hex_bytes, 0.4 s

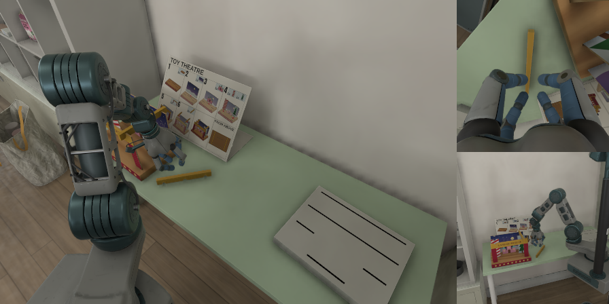R -192 707 661, 30 95 12, 42 -24 88, 34, tips 0 -27 157, 27 0 157, 0 27 157, -27 0 157. Base. Camera 809, 0 71 71, 100 0 0

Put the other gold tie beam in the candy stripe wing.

7CB77C9608707AE8B5C9F800800800800800800800800800800800800800800800
